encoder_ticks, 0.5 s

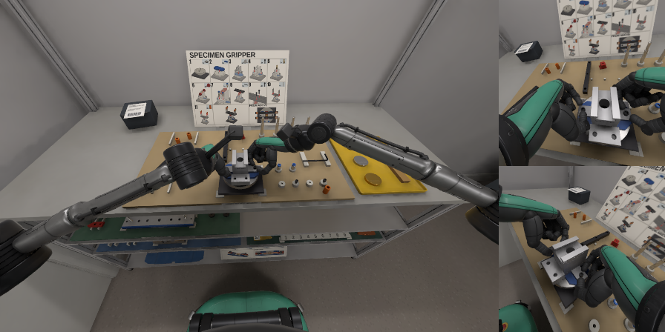R joints 65 51 -65 110 80 -51 26, 477 -41 71, -25 38 -89, 83 56 0, 6, tips 17 32 107, 18 61 108, 7 44 74, -10 40 65, -21 39 60. L joints 53 40 -60 129 20 -89 102, 477 47 79, 20 -39 -90, -90 -43 -1, 5, tips 17 -33 107, 18 -62 108, 6 -44 74, -10 -40 66, -21 -39 60. Torso joints 227. Base. Head -3 40. Camera 147 -4 455, 67 -4 -74, -5 -100 1
2787,2626,1306,3296,2963,1467,2339,6,17,32,107,18,61,108,7,44,74,-10,40,65,-21,39,60,2645,2504,1365,3510,2272,1033,3214,5,17,-33,107,18,-62,108,6,-44,74,-10,-40,66,-21,-39,60,227,0,0,2048,2014,2501

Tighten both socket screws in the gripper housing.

2786,2627,1305,3295,2963,1468,2338,5,17,33,106,18,61,108,7,44,74,-10,40,65,-21,39,60,2687,2467,1345,3475,2303,967,3150,4,17,-33,107,18,-62,108,6,-44,74,-10,-40,66,-21,-39,59,227,0,0,2048,2014,2501
